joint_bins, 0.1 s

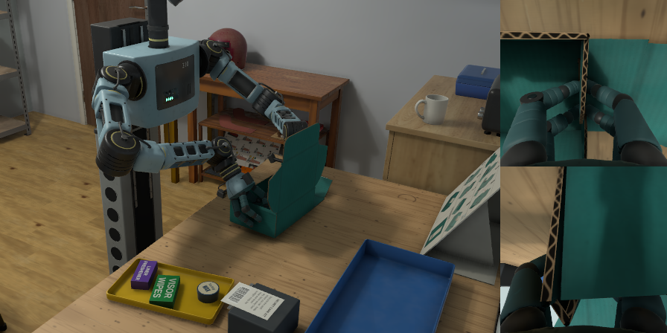R joints 63 47 -92 117 20 -74 -2, 516 -151 54, 67 -5 -74, 8 100 0, 33, tips 17 -25 131, 19 25 132, -19 21 130, -19 -23 131. L joints 53 17 -62 78 52 -95 -44, 510 75 17, 0 0 -100, 6 100 0, 0, tips 19 4 129, 19 -10 126, -19 -6 124, -19 8 124. Torso joints 638. Base. Camera 1128 -1276 798, -45 79 -42, 86 51 3

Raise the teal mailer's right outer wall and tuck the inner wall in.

139 123 136 119 167 116 113 190 128 131 128 128 132 127 128 128 128 128 132 128 128 128 128 128 128 128 128 0 128 128 127 128 128 128 128 128 128 128 128 128 128 128 128 128
